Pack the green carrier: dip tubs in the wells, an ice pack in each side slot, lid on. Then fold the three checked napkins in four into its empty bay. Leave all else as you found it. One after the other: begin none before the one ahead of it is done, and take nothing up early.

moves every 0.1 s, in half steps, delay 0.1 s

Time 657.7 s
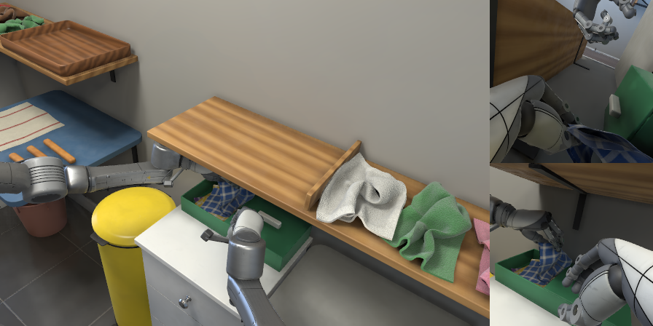C537 R506686424473585545542468585024t515531634i525571636m506571635r489544572e520626296 L506689475575564517438558553000t517458635i526446636m507446636r489453560e383662436

L479512509509502508500t503475490
L479512512508502509500t503475490
L480514511506502508500t503475490
L479512512506502508500t503475490
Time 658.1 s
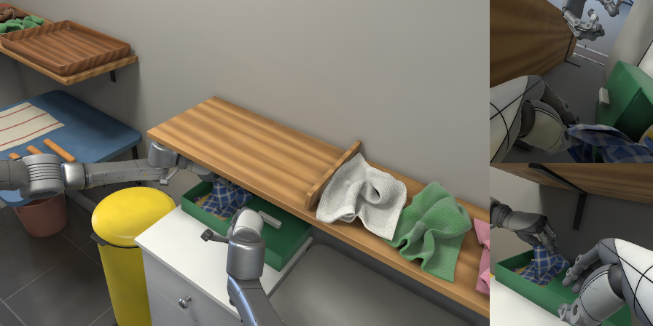C537 R506686424473585545542468585024t515531634i525571636m506571635r489544572e520626296 L502692477570568520435551557000t517458635i526446636m507446636r489453560e380661438

L478514511508502509500t503475490
L480514511509502511500t503475490
L482514510509502511500t503475490
L479514509508502509500t503475490
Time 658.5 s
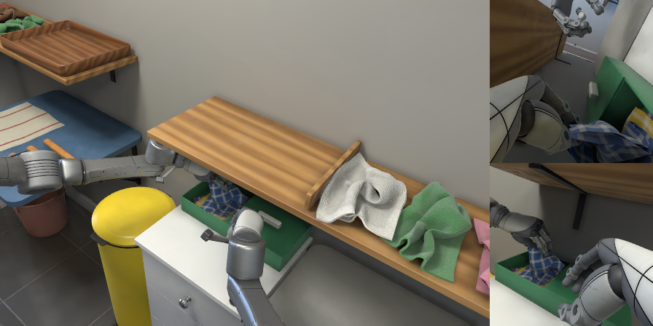C537 R506686424473585545542468585024t515531634i525571636m506571635r489544572e520626296 L498696480566571523433543560000t517458635i526446636m507446636r489453560e378659441

L479514509509502508500t503475490
L481514508510502510500t503475490
L484512508509502511500t503475490
L485512507509502511500t503475490
